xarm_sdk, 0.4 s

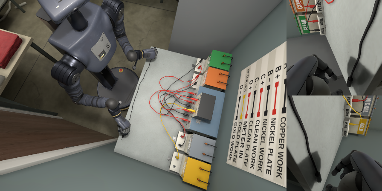R 418 -372 47, 14 -80 -59, 99 17 1, 11, tips 15 29 124, 15 66 125, 7 44 74, -10 40 66, -21 39 59. L 313 266 45, -14 81 -57, -99 -17 -1, 12, tips 15 -28 124, 15 -66 126, 6 -44 74, -10 -40 66, -22 -40 59. Base. Camera 573 -275 975, -17 20 -97, 88 48 -5
right.set_servo_cartesian([418.2, -372.4, 47.0, 179.4, 54.1, 99.2])
right.set_gripper_position(97)
right.move_thumb(15.1, 28.8, 124.2)
right.move_index(14.9, 65.8, 124.9)
right.move_middle(6.7, 43.6, 74.1)
right.move_ring(-9.9, 40.1, 66.1)
right.move_little(-21.3, 39.2, 59.5)
left.set_servo_cartesian([313.1, 265.9, 45.5, -179.5, 55.1, -79.8])
left.set_gripper_position(104)
left.move_thumb(15.1, -27.8, 123.8)
left.move_index(15.2, -65.5, 125.8)
left.move_middle(6.5, -43.5, 74.4)
left.move_ring(-9.6, -40.4, 66.2)
left.move_little(-21.5, -39.5, 59.2)
base.move(0.0, 0.0, 0.0)

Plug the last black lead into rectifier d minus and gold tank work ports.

right.set_servo_cartesian([419.1, -372.8, 44.3, 179.9, 54.3, 99.5])
right.move_thumb(15.3, 28.3, 124.3)
right.move_index(14.7, 65.5, 124.9)
right.move_middle(6.6, 43.7, 74.3)
right.move_ring(-9.9, 40.1, 66.2)
right.move_little(-20.6, 38.5, 58.9)
left.set_servo_cartesian([313.1, 266.5, 42.8, -179.7, 55.2, -80.0])
left.move_thumb(15.2, -28.5, 124.1)
left.move_index(14.9, -66.0, 125.8)
left.move_middle(6.3, -43.5, 74.2)
left.move_ring(-9.7, -40.5, 65.5)
left.move_little(-21.4, -39.5, 59.3)
